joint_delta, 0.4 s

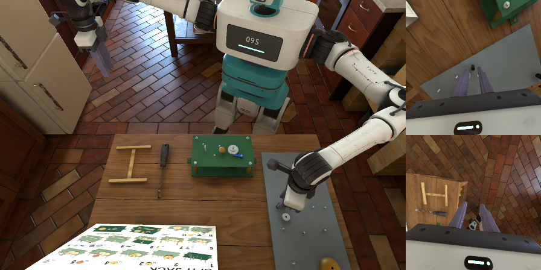R joints 132 62 -112 81 -74 108 -101, 450 -441 280, 0 0 -100, -88 -48 0, 40. L joints 99 48 -105 83 -83 83 -50, 528 312 72, 0 0 -100, -99 -11 0, 27. Torso joints 372. Base. Camera 844 210 812, -47 -30 -83, -49 87 -3

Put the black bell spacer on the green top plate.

L495495480496502476493500
